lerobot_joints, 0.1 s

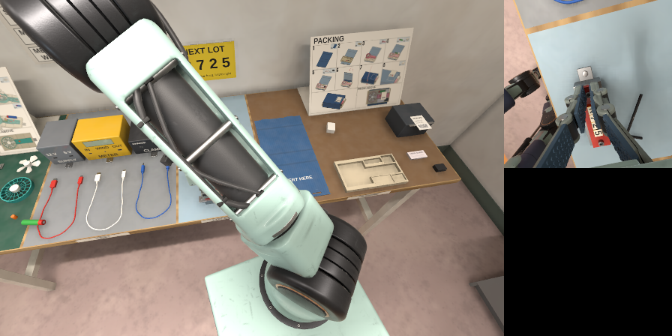R joints -40 43 -25 125 50 22 72, 396 119 52, 1 1 -100, 99 -16 0, 8. Torso joints 430. Base. Camera -14 110 754, 52 -19 -83, -35 -94 0
{"j1.pos": -39.8, "j2.pos": 42.9, "j3.pos": -24.8, "j4.pos": 124.9, "j5.pos": 50.3, "j6.pos": 22.1, "j7.pos": 72.0, "grip.pos": 6, "t1.pos": 430.4, "forward.pos": 0.0, "left.pos": 0.0, "turn_left.pos": 0.0}

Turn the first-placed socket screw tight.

{"j1.pos": -42.4, "j2.pos": 43.8, "j3.pos": -27.8, "j4.pos": 124.6, "j5.pos": 53.9, "j6.pos": 23.7, "j7.pos": 82.2, "grip.pos": 0, "t1.pos": 430.4, "forward.pos": 0.0, "left.pos": 0.0, "turn_left.pos": 0.0}
